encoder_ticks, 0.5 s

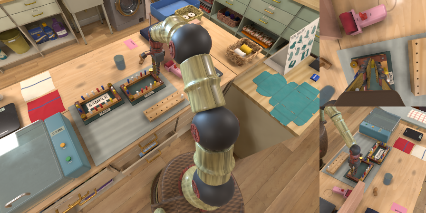R joints -3 32 24 67 0 56 78, 732 37 98, 0 0 -100, -97 -25 0, 11. Torso joints 246. Camera 46 177 841, 49 -11 -86, -22 -97 0
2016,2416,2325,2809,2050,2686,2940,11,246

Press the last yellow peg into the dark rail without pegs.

2015,2422,2330,2809,2050,2675,2940,0,246
